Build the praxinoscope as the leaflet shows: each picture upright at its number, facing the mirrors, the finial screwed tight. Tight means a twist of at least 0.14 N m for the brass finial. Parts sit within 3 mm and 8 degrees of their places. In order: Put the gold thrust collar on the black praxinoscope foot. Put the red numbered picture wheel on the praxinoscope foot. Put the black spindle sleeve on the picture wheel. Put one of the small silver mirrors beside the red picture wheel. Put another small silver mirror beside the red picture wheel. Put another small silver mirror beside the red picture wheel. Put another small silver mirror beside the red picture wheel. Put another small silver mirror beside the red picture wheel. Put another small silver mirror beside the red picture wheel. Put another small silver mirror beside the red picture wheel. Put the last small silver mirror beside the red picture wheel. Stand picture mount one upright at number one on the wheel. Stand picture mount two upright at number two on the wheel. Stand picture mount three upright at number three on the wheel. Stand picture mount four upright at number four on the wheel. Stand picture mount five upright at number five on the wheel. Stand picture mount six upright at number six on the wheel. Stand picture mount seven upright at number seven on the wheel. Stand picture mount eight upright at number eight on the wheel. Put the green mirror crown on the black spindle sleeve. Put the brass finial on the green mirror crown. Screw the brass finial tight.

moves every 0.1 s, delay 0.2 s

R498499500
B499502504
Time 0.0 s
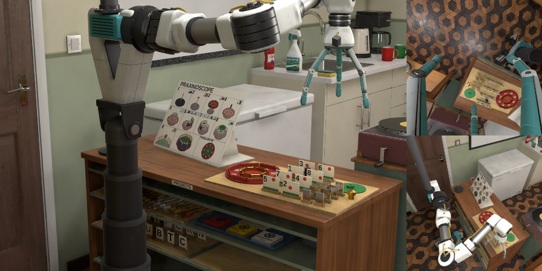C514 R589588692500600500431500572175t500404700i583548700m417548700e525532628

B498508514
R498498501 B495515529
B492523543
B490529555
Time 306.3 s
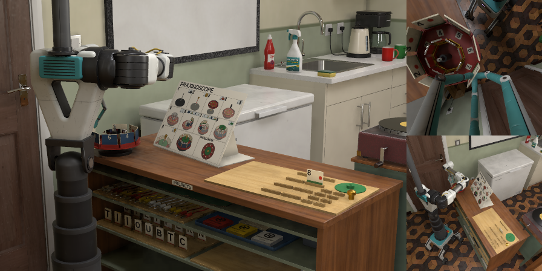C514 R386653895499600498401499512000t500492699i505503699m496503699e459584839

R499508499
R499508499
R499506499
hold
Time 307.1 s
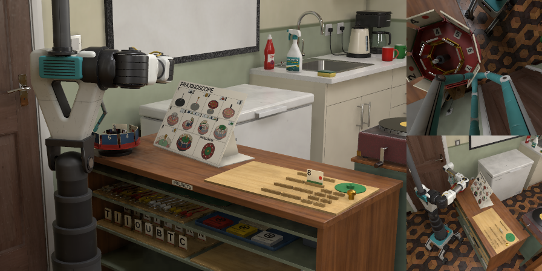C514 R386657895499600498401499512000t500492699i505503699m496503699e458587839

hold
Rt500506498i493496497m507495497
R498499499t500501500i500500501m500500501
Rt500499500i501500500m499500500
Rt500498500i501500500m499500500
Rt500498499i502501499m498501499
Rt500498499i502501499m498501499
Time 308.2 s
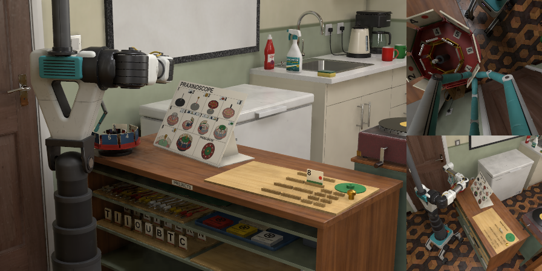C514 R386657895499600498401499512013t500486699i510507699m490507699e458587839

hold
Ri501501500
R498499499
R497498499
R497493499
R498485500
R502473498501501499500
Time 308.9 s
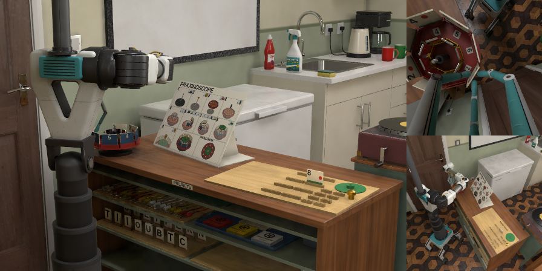C514 R386657895499600498401499512018t500485699i513508699m487508699e458587839

R509462494501503499500
R524462485501507499500
R545474473501513499500e553491488
R562486465500518500500e571498479
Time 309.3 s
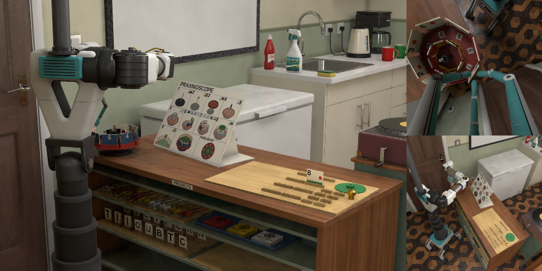C514 R387649895500600499401500514018t500485699i513508699m487508699e459584839

R573496458500521500500
R576499456499523500500
R576501455499523500500
R575501456499523499500
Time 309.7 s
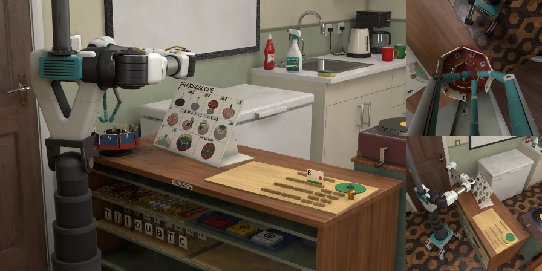C514 R406645884500600501405499532018t500485699i513508699m487508699e478582834

R575502456499523499500
R575502456499523499500e566500444
R576501456499523500500
R576501456499523500500
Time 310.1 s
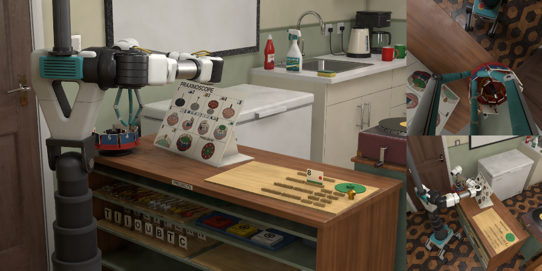C514 R430645870500600501416499555018t500485699i513508699m487508699e502584819

R575501456499523500500
R575502456499523499500
R575502456499523499500
R576502456499523499500
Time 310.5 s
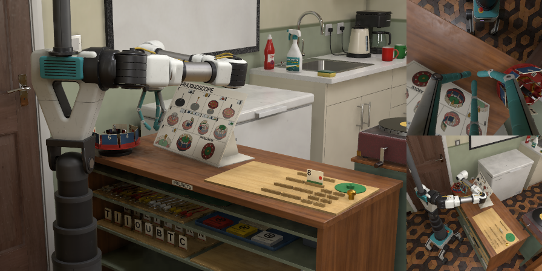C514 R454646856499600501433499574018t500485699i513508699m487508699e521584798

R576502456499523499500e532488415
R576502456499523499500
R575502456500523500500
R575502456500523500500
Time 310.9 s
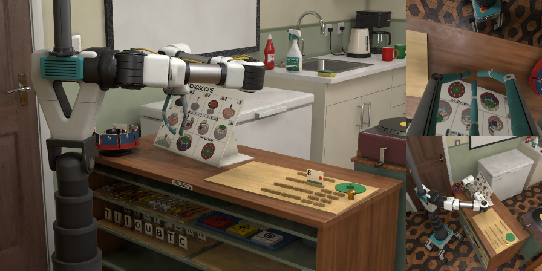C514 R478647842500600500453500588018t500485699i513508699m487508699e533582773

R575502456500523500500
R575502456499523499500
R576502457499523499500
R576503456499523499500
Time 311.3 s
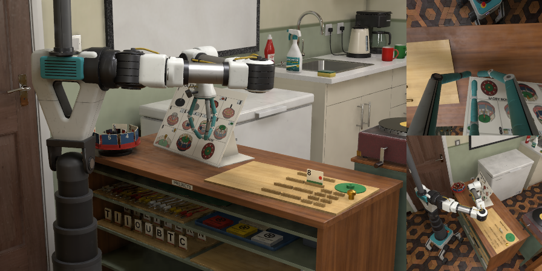C514 R502648828499600500477499597018t500485699i513508699m487508699e538578746

R576503456500523499500
R576503456500523499500
R576503456500523499500
R576503456500523499500e488490460
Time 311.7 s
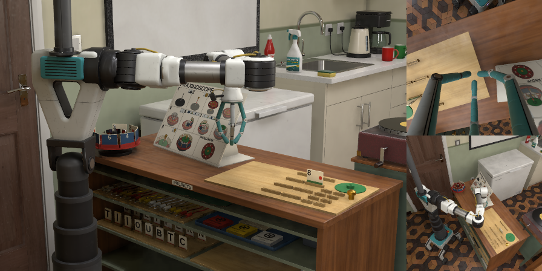C514 R526650814499600500502500600018t500485699i513508699m487508699e536573725

R576503456500523499500e489494467
R576503456500523499500
R576503456500523499500
R576504456500523499500
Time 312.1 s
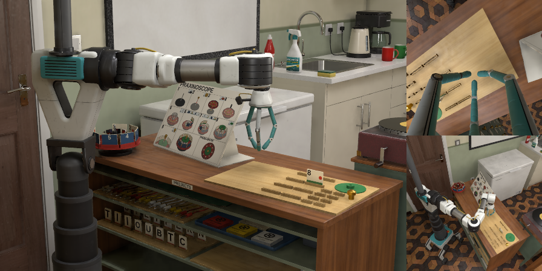C514 R551651800499600500527500596018t500485699i513508699m487508699e532569711

R576504456500523499500
R572504458500522499500
R565505461500520499500
R552509469500516499500
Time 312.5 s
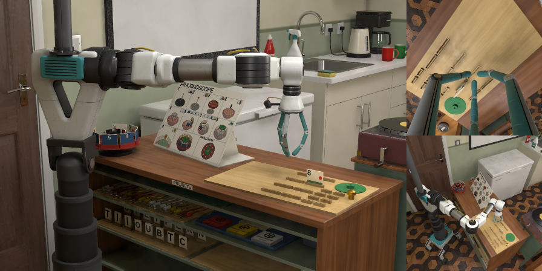C514 R575653786499600500550500586018t500485699i513508699m487508699e530568706

R535515478499511499500
R520519487
R508520494500503499500
R502518498
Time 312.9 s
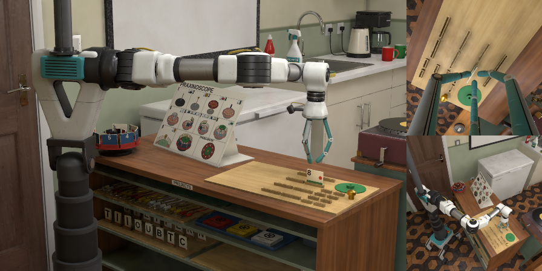C514 R591657776499600500564501577018t500485699i513508699m487508699e530567707

R499516499
R499514499
R499511499
R499508500
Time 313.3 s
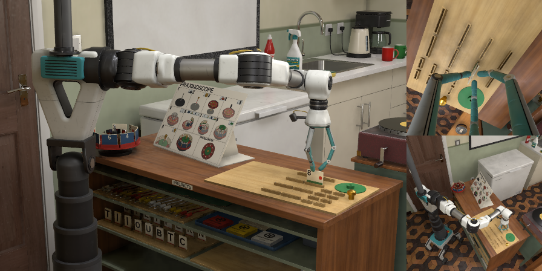C514 R592663775500600500565500576018t500485699i513508699m487508699e531568709

R498505499
R498503499
hold
hold
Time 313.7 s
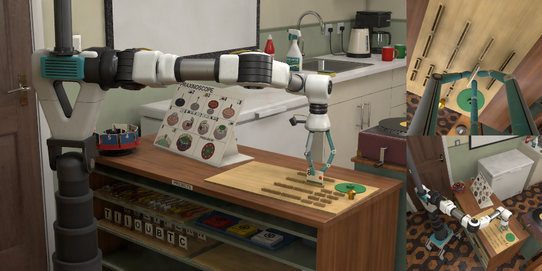C514 R593666775500600500565500576018t500485699i513508699m487508699e531568709

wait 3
Rt500505500i496497500m504497500
hold
Rt500505500i496498500m504498500
Rt500505500i496498500m504498500
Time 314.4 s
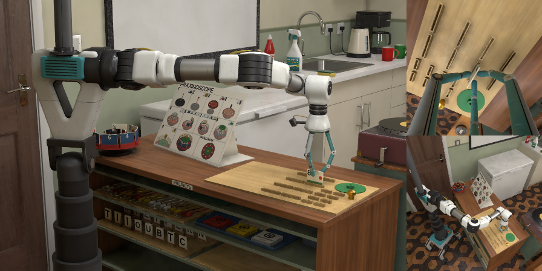C514 R593666775500600500565500576016t500486700i512507699m488507699e531568709

Rt500505500i496498500m504498500
Rt500500499i496497500m500499500
Rt500499500i495497500
Rt500502499i499498499m501499499
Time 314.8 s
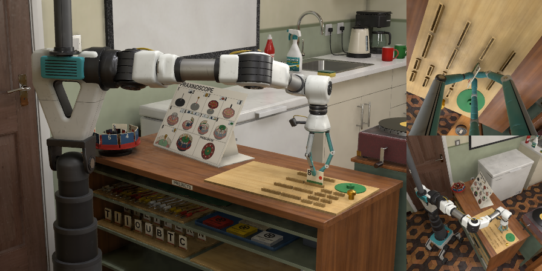C514 R593666775500600500565500576005t500492700i508505700m493505700e531568709

Rt500508497i496497497m507496497
Rt500513496i491494495m513493495
Rt500514495i486490493m515490493
Rm513490494
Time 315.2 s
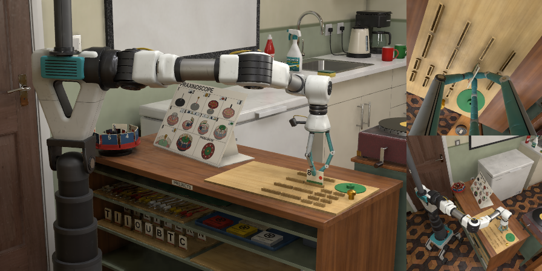C514 R593666775500600500565500576003t500492699i505504699m493505699e531568709

R498495500m512489494
R498488500
R499477500e500504499
R499463499
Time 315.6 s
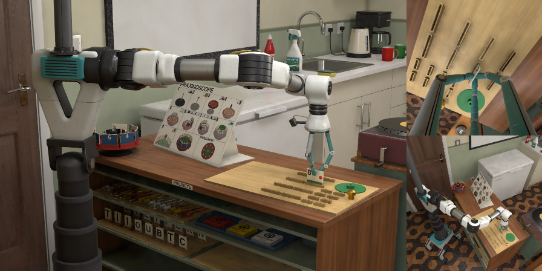C514 R592666775500600500565500576000t500493699i504504699m495504699e531568709

R496448501
R492434504499499500500
R479435512499496500500i488489494m512489494
R461449524499492500500
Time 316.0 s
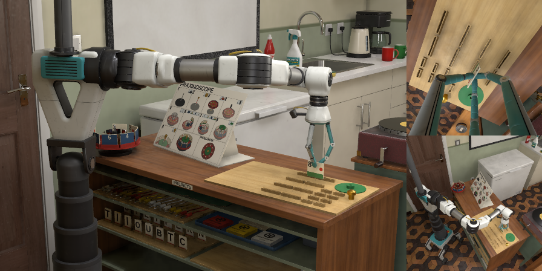C514 R593657776500600500565500576000t500493699i504504699m495504699e530568707

R444468535500489500500
R434483542500487500500
R429491545500486500500i486491494m514491494
R427496546500486501500e507507516
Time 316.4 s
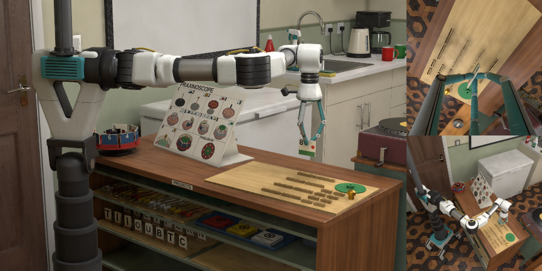C514 R583640782500600500560500580000t500493699i504504699m495504699e529567706

R427497546500486501500
R427497546500486501500
R427497545500486501500
R427497545500486501500
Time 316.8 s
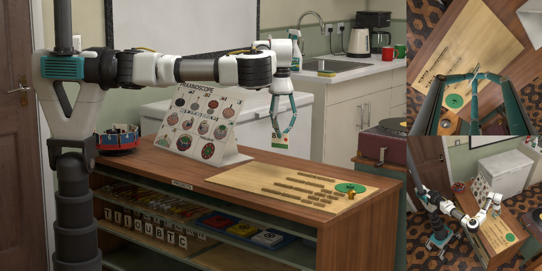C514 R562638797501600500548500588000t500493699i504504699m495504699e531568710

R427497545500486501500
R427497546500485501500
R427497546500485501500
R427497546500486500500
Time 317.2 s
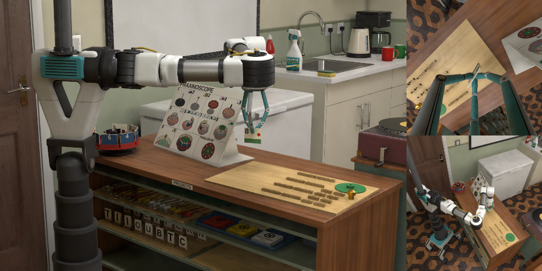C514 R539638812500600499534500594000t500493699i504504699m495504699e535571721

R427497546501486500500
R427497546501486500500e500511566
R427497546501486501500e496510568
R427497546500486501500e492509571
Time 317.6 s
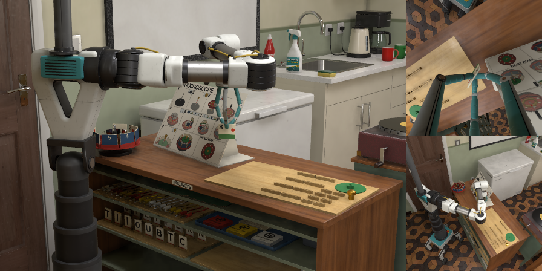C514 R517637827501600499518501598000t500493699i504504699m495504699e538575739

R427498545500486501500e487509573
R427498545500486500500e481509575
R427498545501485500500e475508575
R427497546501485500500e470506574
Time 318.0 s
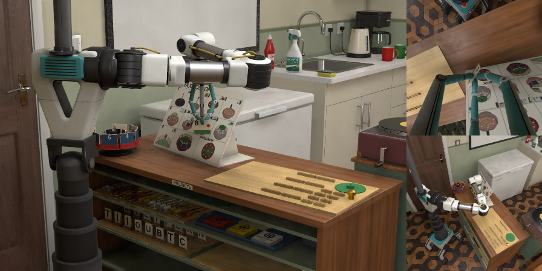C514 R495637843500600499503501600000t500493699i504504699m495504699e536578763

R427498545501486501500e466506570
R427498546501486501500i486490493m513490494e461503569
R427498546501486501500
R427498545501486500500
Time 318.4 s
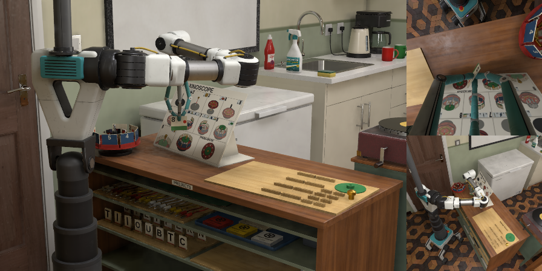C514 R473637858500600499487501599000t500493699i504504699m495504699e528580787

R427497545501486500500
R427498545501486500500
R427498545501485500500
R427498546501485500500
